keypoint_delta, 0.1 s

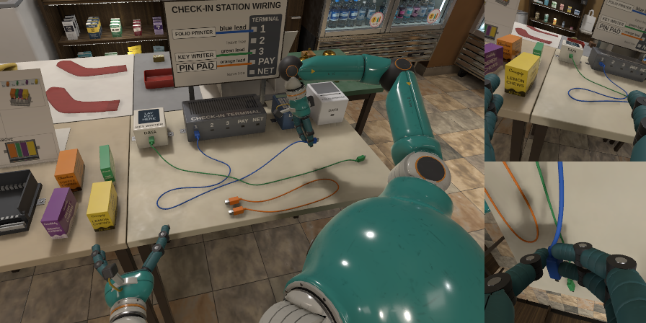R 228 613 794, 33 92 -22, -18 29 94, 4, tips 0 -24 150, 12 -5 137, -12 -1 141. L -223 582 374, -24 11 96, 94 -21 26, 126, tips 0 75 145, 12 -74 147, -12 -74 147. Base. Camera 721, 2 67 74, 100 -3 0

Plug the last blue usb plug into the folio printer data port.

R509505497488505502495501494t500518495i500488492m500487491 L500500500 B500500500
